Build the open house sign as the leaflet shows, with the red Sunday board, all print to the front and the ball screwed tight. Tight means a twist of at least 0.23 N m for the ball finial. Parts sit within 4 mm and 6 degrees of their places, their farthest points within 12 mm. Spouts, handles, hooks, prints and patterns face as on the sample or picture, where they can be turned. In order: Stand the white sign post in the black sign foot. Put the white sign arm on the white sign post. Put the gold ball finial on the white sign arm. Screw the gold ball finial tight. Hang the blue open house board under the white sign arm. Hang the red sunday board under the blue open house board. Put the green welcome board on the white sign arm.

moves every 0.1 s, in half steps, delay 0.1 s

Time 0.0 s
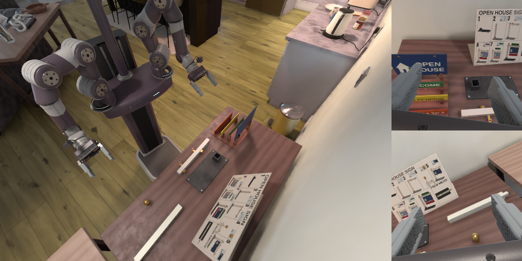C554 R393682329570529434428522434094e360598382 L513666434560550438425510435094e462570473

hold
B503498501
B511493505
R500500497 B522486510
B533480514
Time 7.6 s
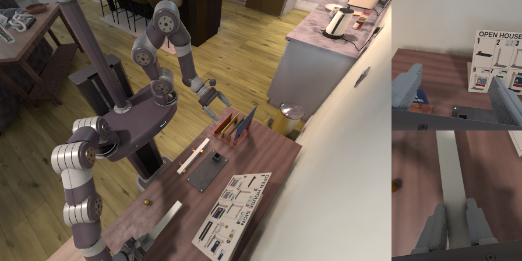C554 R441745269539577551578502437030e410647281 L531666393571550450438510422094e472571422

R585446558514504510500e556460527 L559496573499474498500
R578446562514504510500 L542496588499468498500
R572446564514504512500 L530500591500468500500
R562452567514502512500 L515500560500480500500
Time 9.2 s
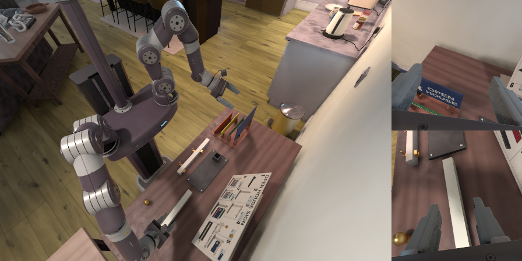C554 R461737286536570561578513439046e423641287 L547666414581550470461510409094e478572427

R453550492493496480500
R473530497496498488500
hold
R498500501498500501500
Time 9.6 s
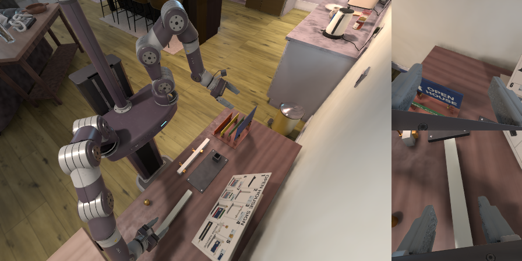C554 R452748283544566560581500441060e415652285 L546666414581550470461510409094e478572427

hold
R500502503
R501524509
R506548515498500501500
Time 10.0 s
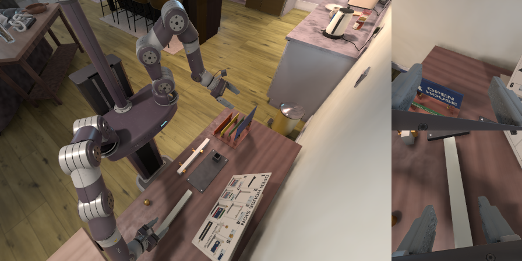C554 R452748283544567560581500441060e415652285 L547666414581550470461510409094e478572427

R509554516
R508550514
R507538510
R505528507
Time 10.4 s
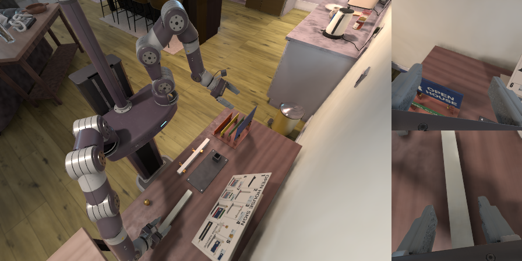C554 R453760286543567560581501441060e416663286 L547666414581550470461510409094e478572427

R501514504
hold
hold
R498498501500500500460
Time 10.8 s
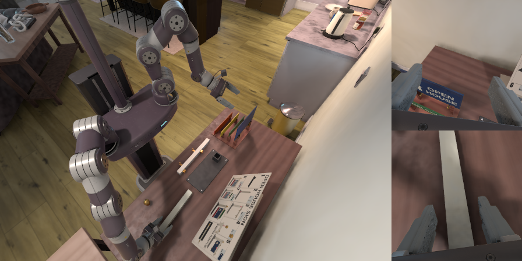C554 R454764287543568560581500441060e416667287 L547666414581550470461510409094e478572427

R498498501500500500460
R500498500500500500460
R500498500499500498470
R498496501
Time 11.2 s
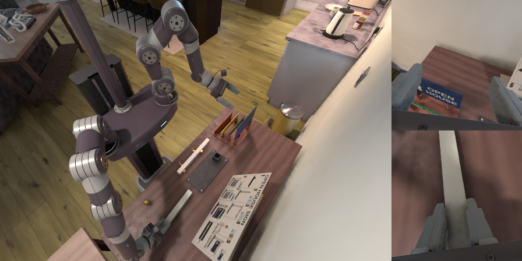C554 R454763287543568560581500441030e416667287 L547666414581550470461510409094e478572427

R498486501500500500500
R500470503
R500454503
R498440501
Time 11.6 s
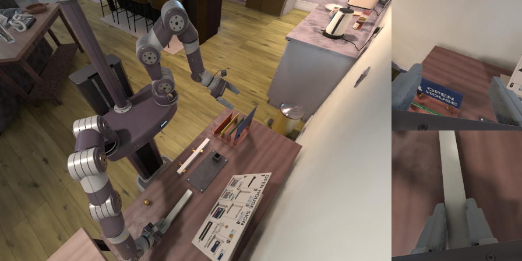C554 R454761287544568559581500441030e416663287 L547666414581550470461510409094e478572427

R498434501
R498436501
R500460503
hold
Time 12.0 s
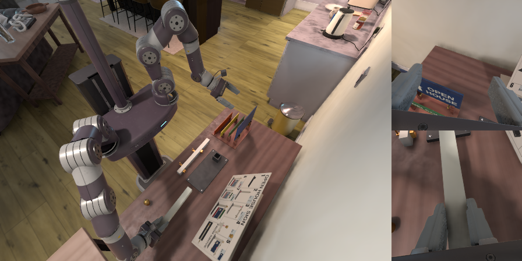C554 R454748287544568559580500441030e417649286 L547666414581550470461510408094e478572427

hold
hold
hold
R498496501
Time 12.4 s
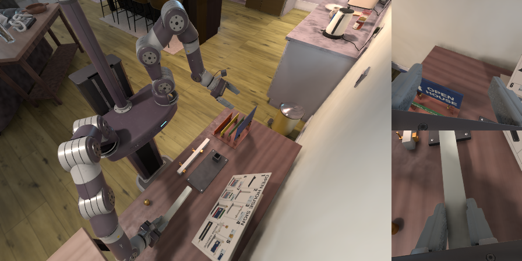C554 R454746287543568559581500441030e417648286 L547666414581550470461510409094e478572427

R518484512502500503500
R552464532505500511500
R575450548509498516500
R581446556510498518500
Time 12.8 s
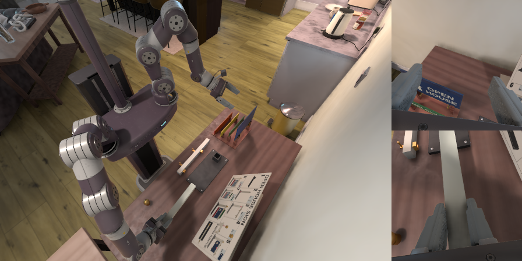C554 R462741291539569561580506441030e421644288 L546666414581550471461510408094e478572427

R577444561509498516500
R570444565509498516500
R563446573509500516500
R560448578507502517500
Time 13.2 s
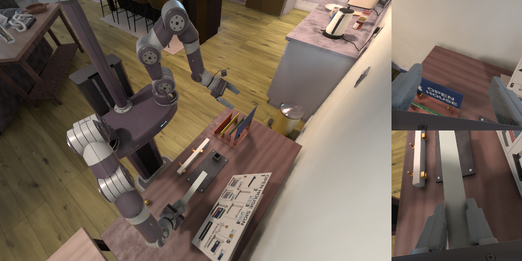C554 R478730305529570565579521443030e435634296 L547666414581550471461510408094e478572427

R554452584509506520500
R552456591510510525500
R547460594508512526500
R542464598508516529500
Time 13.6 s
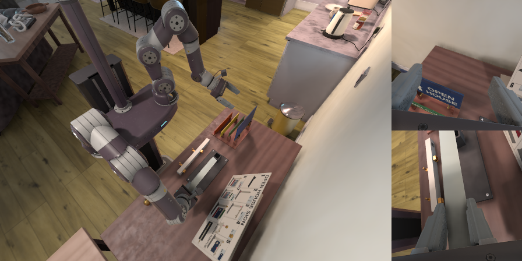C554 R491721324520571567571537440030e446624307 L547666414581550471461510408094e478572427

R534466601509518530500e528474564
R526468604508518529500
R519468604506518530500
R513466606505518531500
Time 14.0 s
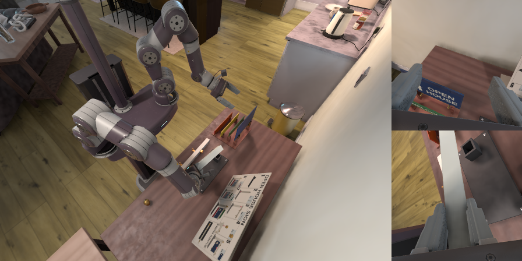C554 R498714347513572568551554433030e452617321 L547666414581550471461510408094e477572427

R512466604506524533500
R513468596509532538500
R518470575510542539500
R522474548511548536500
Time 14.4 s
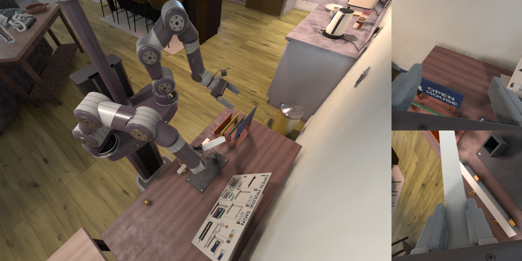C554 R501708368508572568519566428030e456611335 L547667415581550470461510408094e478572427

R526478526510552535500
R526482513509554533500
R526484509507552531500
R525484507509552533500
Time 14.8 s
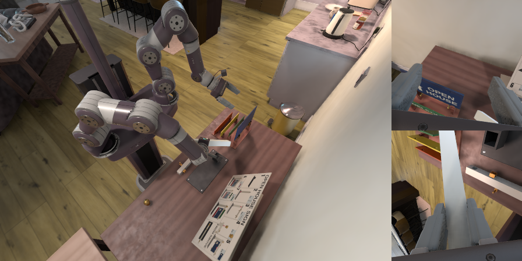C554 R507704374516572568472569434030e457607339 L547666414581550470461510409094e477572427

R525484507510552532500
R523484508510552532500
R523484508510554532500
R522484507513554530500
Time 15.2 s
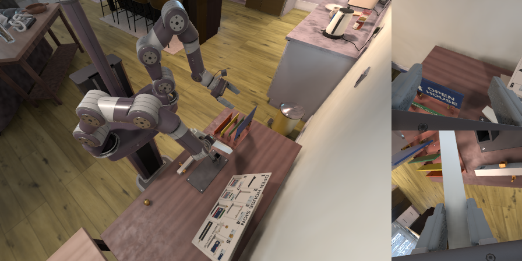C554 R513701376524573564432560458030e457604342 L547667414581550470461510408094e478572427

R519484506516552530500
R519482506516552530500
R519482506516552530500
R518482505518552529500
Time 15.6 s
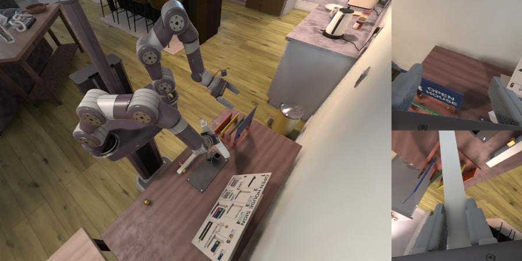C554 R518698378533573561410543497030e457601344 L547666414581550470461510409094e477572427

R518484505520552528500
R518484505520552528500
R516484506520552528500
R515484504518552529500
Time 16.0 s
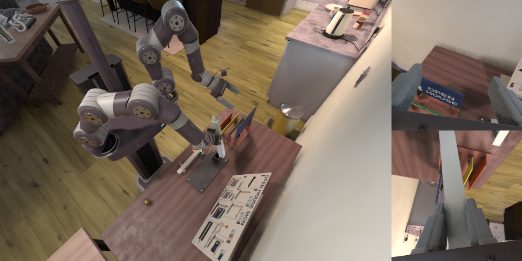C554 R523695379540573556410519540030e457598346 L547666414581550470461510409094e478572427

R512500504514542524500
R507530503509524513500
R503536500505512504500
R499518498
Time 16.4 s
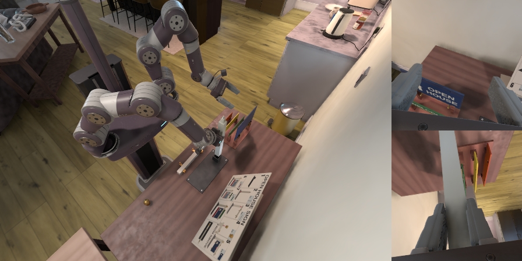C554 R526698380543574552422501563030e459599349 L547666415581550470461510408094e477572427

hold
hold
R496498501500500500500
hold
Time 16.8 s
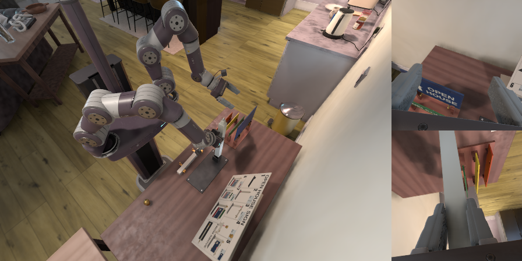C554 R526699380543574552423501564030e460601349 L547666414581550470461510409094e477572427

R496504501
R493514500
R493520500501500502500
R494518499
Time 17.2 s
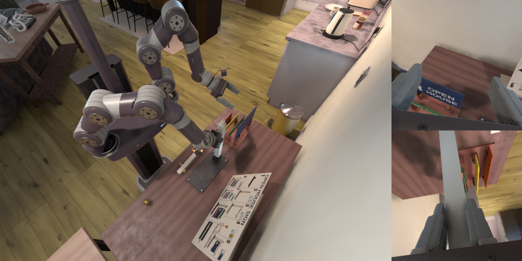C554 R525702380543574552423500564030e460602349 L547666414581550470461510409094e477572427

R497514500
R497512500
R496518501
R496526501
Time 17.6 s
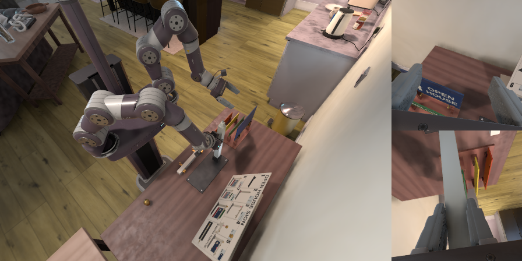C554 R525704380543574552423500564030e461604349 L546666414581550470461510409094e478572427

R496530501
hold
hold
R497542502
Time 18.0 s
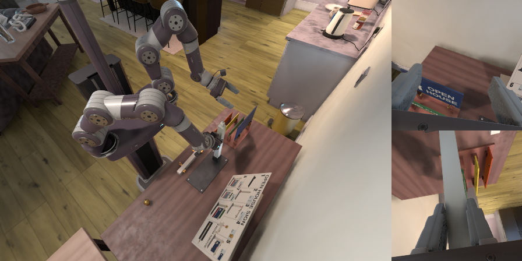C554 R525704379544573553423500564030e462605348 L546666415582550470461510409094e478572427

R497554502
R494566502
R504502499500500500500
hold
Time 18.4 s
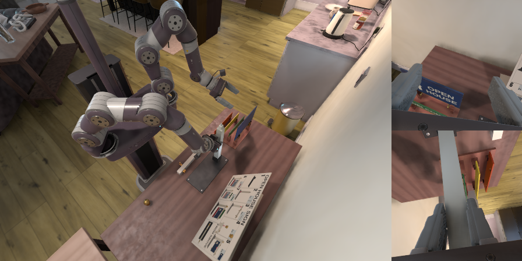C554 R525710379544573553423500564030e463609348 L546666414581550470461510408094e478572427

hold
hold
hold
R503504500
